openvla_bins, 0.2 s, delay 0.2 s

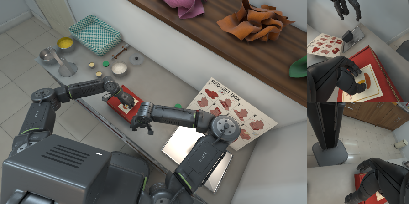R -58 134 786, 34 34 88, -94 22 27, 70, tips 12 -2 104, 20 80 105, 5 81 105, -8 34 56, -18 33 50. L -168 23 940, -8 40 91, -91 -41 10, 26, tips 13 -20 104, 18 -58 106, 3 -59 105, -10 -59 102, -23 -61 92. Base. Camera 967, 8 -40 -91

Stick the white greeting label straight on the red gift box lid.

128 128 128 128 128 128 222 128 128 128 128 128 128 128 128 128 128 128 128 128 128 128 116 134 122 128 128 128 85 128 128 128 128 128 128 128 128 128 128 128 128 128 128 128 128 128 128
